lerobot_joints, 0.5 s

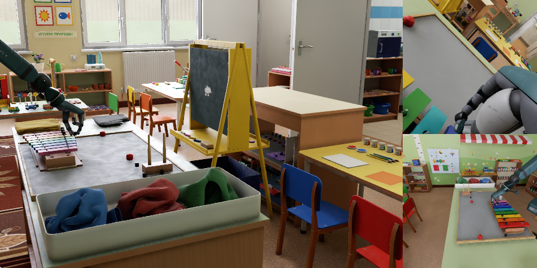R joints -66 15 119 8 -1, 268 479 105, 0 0 -100, 39 92 0, 3, tips 15 34 124, 16 58 125, 6 45 63. Torso joints 471. Base. Camera 1766 -511 534, -62 74 -25, 76 64 0
{"j1.pos": -65.8, "j2.pos": 14.7, "j3.pos": 119.4, "j4.pos": 8.3, "j5.pos": -1.2, "grip.pos": 3, "thumb_x.pos": 15.3, "thumb_y.pos": 33.8, "thumb_z.pos": 124.1, "index_x.pos": 15.8, "index_y.pos": 58.3, "index_z.pos": 125.2, "middle_x.pos": 6.5, "middle_y.pos": 45.1, "middle_z.pos": 63.2, "t1.pos": 470.8, "forward.pos": 0.0, "left.pos": 0.0, "turn_left.pos": 0.0}

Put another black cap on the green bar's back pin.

{"j1.pos": -73.2, "j2.pos": 11.5, "j3.pos": 124.2, "j4.pos": 6.9, "j5.pos": -0.8, "grip.pos": 0, "thumb_x.pos": 16.2, "thumb_y.pos": 42.0, "thumb_z.pos": 121.8, "index_x.pos": 16.8, "index_y.pos": 50.4, "index_z.pos": 122.5, "middle_x.pos": 6.3, "middle_y.pos": 44.6, "middle_z.pos": 63.3, "t1.pos": 470.9, "forward.pos": 0.0, "left.pos": 0.0, "turn_left.pos": 0.0}
